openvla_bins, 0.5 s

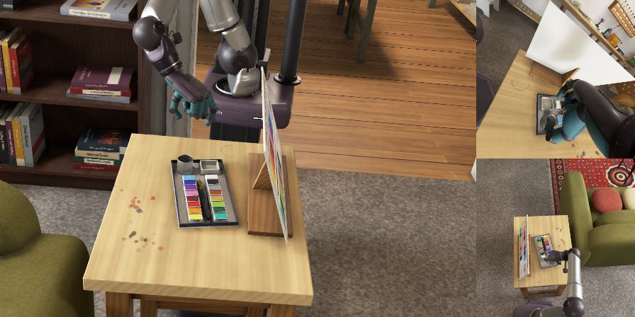R -111 -95 1473, -8 85 52, 95 23 -23, 41, tips 15 9 117, 15 85 118, 6 44 74, -10 40 66, -22 39 59. Base. Camera 818, 9 -85 -52

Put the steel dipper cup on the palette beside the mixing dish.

128 128 128 128 128 128 108 128 128 128 128 128 128 128 128 128 128 128 128 128 128 128 128 128 128
